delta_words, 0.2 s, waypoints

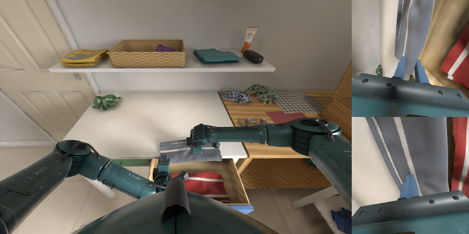R 91 566 380, -2 93 37, -3 37 -93, 0. L -51 571 300, -2 49 87, 1 87 -49, 22. Base. Head 0 43. Camera 1403, 0 68 73, 100 0 0

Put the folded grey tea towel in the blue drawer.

R right 1 down 4 away 1 tipaway 0 L down 1 tipaway 0 close 10 B500500500 E501499
